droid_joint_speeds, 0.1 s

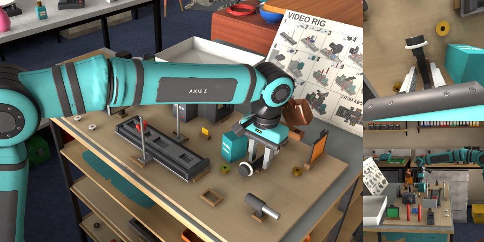R joints 42 11 92 0 78 -25, 582 -472 37, 0 0 -100, 29 96 0, 33. Base. Camera -151 -637 665, 73 39 -57, 47 -88 -1

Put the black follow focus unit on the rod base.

[0.02, 0.00, 0.00, 0.04, 0.01, -0.03, 1.00, 0.000, 0.000, 0.00]
